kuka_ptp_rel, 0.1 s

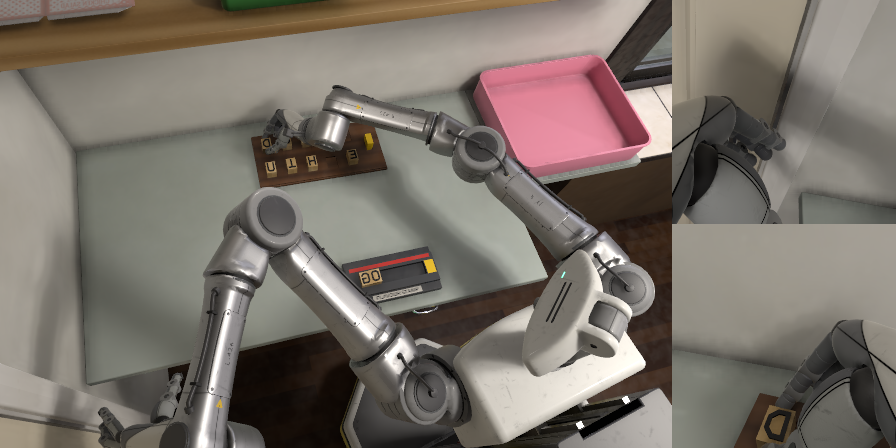R joints 97 8 -87 36 -100 39 -98, 802 238 37, 11 57 -82, 98 -19 0, 17, tips 14 26 134, 16 71 136, 7 47 80, -11 44 71. L joints 109 42 79 125 -67 -97 -29, 268 654 236, 74 4 -67, 13 -99 8, 104, tips 9 10 133, 25 -112 135, 6 -113 135, -11 -113 131. Torso joints 603. Base. Camera 69 463 1137, 37 -24 -90, -41 -91 7

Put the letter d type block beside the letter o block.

R: PTP_REL {A1 0.35, A2 0.15, A3 0.16, A4 0.12, A5 0.19, A6 0.34, A7 -0.09}
R: GRIP(1.4)
R: SET_thumb({thumb_x 0.5, thumb_y 3.5, thumb_z -1.0})
R: SET_index({index_x 0.5, index_y -3.0, index_z -0.8})
R: SET_middle({middle_x 0.0, middle_y 0.0, middle_z -1.0})
